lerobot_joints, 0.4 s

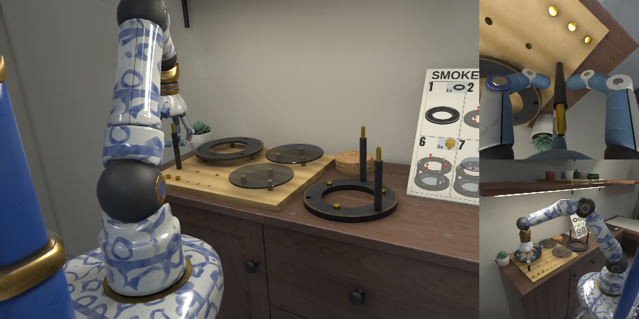R joints -26 30 14 86 -7 66 -53, 470 292 90, -1 0 -100, -7 100 0, 26, tips 0 -22 132, 17 10 132, -18 10 132. Torso joints 406. Base. Camera -363 -544 431, 76 56 -33, 57 -82 -9
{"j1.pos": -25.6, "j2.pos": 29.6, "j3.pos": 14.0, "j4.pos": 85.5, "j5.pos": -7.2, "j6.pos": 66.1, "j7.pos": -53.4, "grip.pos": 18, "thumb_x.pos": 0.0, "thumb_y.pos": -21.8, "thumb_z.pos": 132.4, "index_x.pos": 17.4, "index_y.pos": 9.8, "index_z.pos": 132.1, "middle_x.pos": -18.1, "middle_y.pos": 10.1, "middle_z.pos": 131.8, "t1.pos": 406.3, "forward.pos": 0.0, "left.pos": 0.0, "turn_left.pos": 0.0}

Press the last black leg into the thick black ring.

{"j1.pos": -25.6, "j2.pos": 30.4, "j3.pos": 13.9, "j4.pos": 86.7, "j5.pos": -7.4, "j6.pos": 64.1, "j7.pos": -53.2, "grip.pos": 17, "thumb_x.pos": 0.0, "thumb_y.pos": -20.4, "thumb_z.pos": 133.0, "index_x.pos": 17.4, "index_y.pos": 10.3, "index_z.pos": 133.4, "middle_x.pos": -18.1, "middle_y.pos": 10.7, "middle_z.pos": 133.2, "t1.pos": 406.3, "forward.pos": 0.0, "left.pos": 0.1, "turn_left.pos": 0.0}
